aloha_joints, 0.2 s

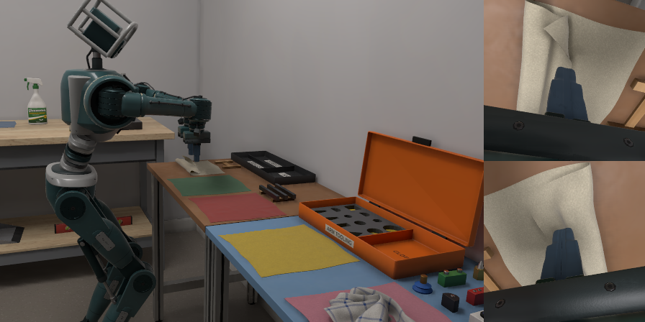R joints 84 0 -97 77 86 -82 -8, 440 80 57, 0 1 -100, -100 7 0, 0. L joints 82 47 -93 104 82 -82 -31, 453 204 60, 1 0 -100, 100 3 1, 0. Torso joints 365. Base. Camera -182 -1872 526, 38 90 -23, 92 -39 3
[1.438, 0.824, -1.626, 1.811, 1.437, -1.440, -0.537, 0.00, 1.474, -0.005, -1.689, 1.344, 1.500, -1.426, -0.138, 0.00, 0.365, 0.000, 0.000, 0.000]

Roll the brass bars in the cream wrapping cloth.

[1.457, 0.839, -1.603, 1.799, 1.460, -1.471, -0.445, 0.14, 1.493, 0.017, -1.666, 1.348, 1.514, -1.452, -0.044, 0.14, 0.365, 0.000, 0.000, 0.000]
